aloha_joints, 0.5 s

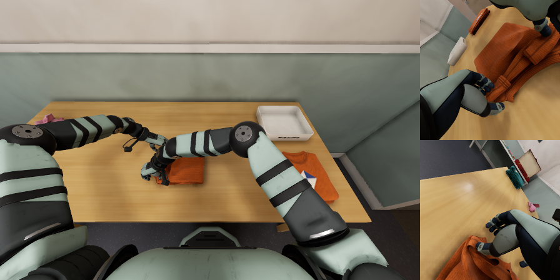R joints 97 -19 62 74 25 -9 -78, 379 251 36, 0 0 -100, -1 100 0, 36, tips 12 15 104, 18 63 105, 3 64 105, -11 64 103. L joints 109 41 34 78 14 -44 -116, 528 249 37, 0 0 -100, -9 100 0, 36, tips 12 -15 104, 17 -63 105, 3 -64 105, -11 -64 102. Torso joints 709. Base. Head 0 52. Camera 130 3 635, 61 0 -79, 0 -100 0
[1.897, 0.716, 0.593, 1.365, 0.238, -0.772, -2.027, 0.45, 0.012, -0.015, 0.104, 0.017, -0.063, 0.105, 0.003, -0.064, 0.105, -0.011, -0.064, 0.102, 1.696, -0.330, 1.084, 1.288, 0.435, -0.158, -1.357, 0.45, 0.012, 0.015, 0.104, 0.018, 0.063, 0.105, 0.003, 0.064, 0.105, -0.011, 0.064, 0.103, 0.709, 0.000, 0.000, 0.000, 0.000, 0.908]

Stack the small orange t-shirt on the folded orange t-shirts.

[1.982, 0.722, 0.624, 1.415, 0.331, -0.788, -2.030, 0.45, 0.012, -0.015, 0.104, 0.018, -0.064, 0.105, 0.003, -0.065, 0.105, -0.010, -0.064, 0.102, 1.768, -0.262, 1.155, 1.384, 0.478, -0.160, -1.346, 0.45, 0.012, 0.015, 0.104, 0.018, 0.064, 0.105, 0.003, 0.064, 0.105, -0.011, 0.064, 0.102, 0.709, 0.000, 0.000, 0.000, 0.000, 0.908]
